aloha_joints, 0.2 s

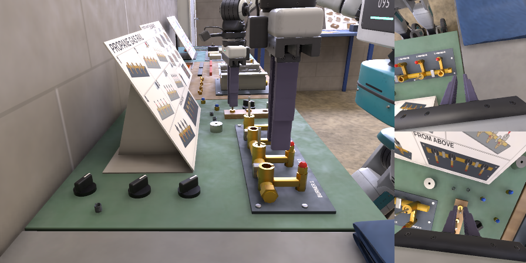R joints 110 31 -115 97 -75 75 53, 472 -144 50, 0 0 -100, 12 -99 0, 19. L joints 117 65 -104 100 103 -98 34, 441 360 146, 0 0 -100, 1 100 0, 19. Torso joints 293. Base. Camera 531 757 316, 5 -93 -37, -100 -4 -3
[2.034, 1.128, -1.820, 1.743, 1.797, -1.708, 0.600, 0.15, 1.919, 0.545, -1.999, 1.700, -1.303, 1.305, 0.934, 0.15, 0.293, 0.000, 0.000, 0.000]

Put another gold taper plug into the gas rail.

[2.034, 1.128, -1.820, 1.743, 1.797, -1.708, 0.600, 0.15, 1.919, 0.545, -1.999, 1.700, -1.302, 1.305, 0.933, 0.00, 0.293, 0.000, 0.000, 0.000]
